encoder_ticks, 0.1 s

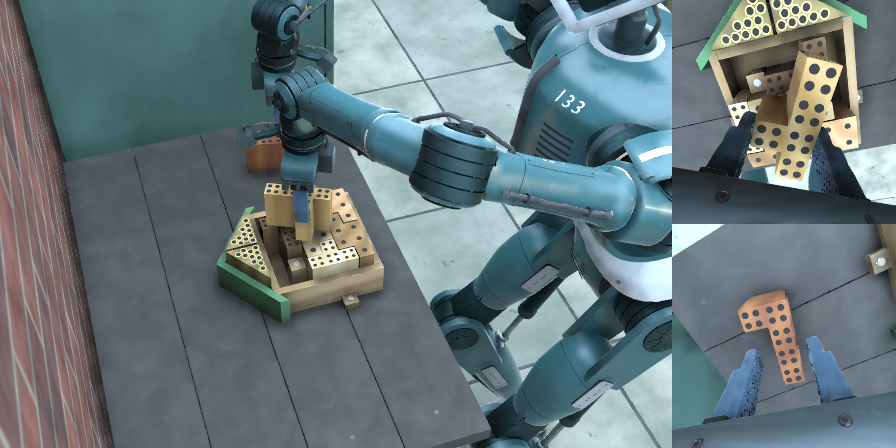R joints 94 52 -96 96 -88 88 -132, 487 -265 118, 0 0 -100, 7 100 0, 41. L joints 115 4 -117 79 -60 73 47, 477 -17 159, 0 1 -100, -30 -95 0, 50. Torso joints 369. Base. Camera 588 954 1147, -11 -68 -73, -99 16 0
3122,2635,960,3139,1051,3044,547,41,3355,2098,719,2950,1369,2881,2582,50,369,0,0,2048

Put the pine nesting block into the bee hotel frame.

3122,2635,960,3139,1051,3044,547,41,3348,2002,704,2842,1415,2879,2795,41,369,0,0,2048
